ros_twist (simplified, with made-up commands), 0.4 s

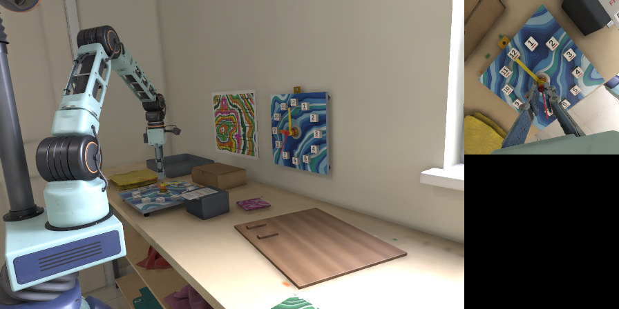R 389 389 111, 0 0 -100, -47 -88 0, 14. Base. Camera -68 -820 404, 54 82 -18, 83 -56 -7

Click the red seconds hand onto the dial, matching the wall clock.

twist: {linear: {x: 0.000, y: 0.000, z: -0.019}, angular: {x: 0.00, y: 0.00, z: 0.15}}
gripper: {position: 0.000}
cmd_vel: {linear: {x: 0.000, y: 0.000}, angular: {z: 0.000}}
